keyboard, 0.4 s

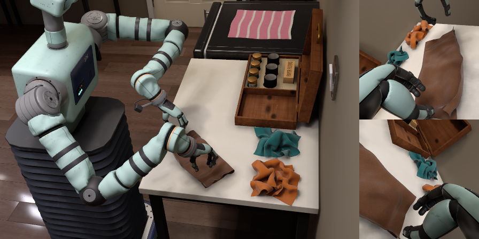R -25 1002 1004, 0 100 0, 90 0 44, 31, tips 12 17 105, 18 61 106, 3 61 105. L -117 1003 1202, -1 100 1, -95 -1 32, 26, tips 12 -20 105, 18 -59 106, 3 -59 106. Base. Camera 1087, -6 62 78, 100 10 0

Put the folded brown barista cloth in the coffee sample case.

R> r9 e2 z3 L> d4 r10 e2 x1
